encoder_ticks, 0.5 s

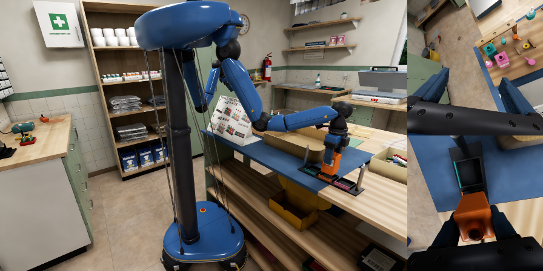R joints 55 21 89 0 -110 34, 351 -609 104, 0 0 -100, 100 2 0, 56. L joints 10 10 145 0 -112 130, 493 288 335, 67 12 -73, -45 -73 -52, 94. Torso joints 796. Base. Camera -523 -1001 555, 46 81 -36, 86 -51 -5
2679,2289,3059,2048,797,2430,56,2160,2161,3695,2047,774,3523,94,796,0,0,2048

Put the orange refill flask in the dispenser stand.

2680,2285,3028,2048,833,2429,46,2161,2161,3695,2048,775,3523,94,796,0,0,2048
